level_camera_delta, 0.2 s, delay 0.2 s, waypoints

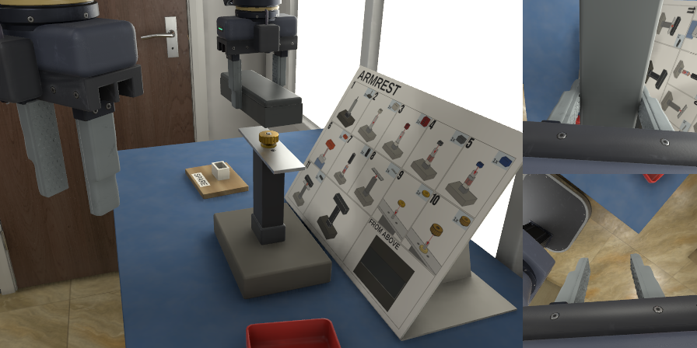R -137 162 327, 0 100 0, 86 0 -52, 46. L -6 209 738, 0 100 0, 92 0 39, 57. Base. Camera 467, 0 42 91, 100 0 0

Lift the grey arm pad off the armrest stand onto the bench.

R500500500 L467502602500479500490 B500500499
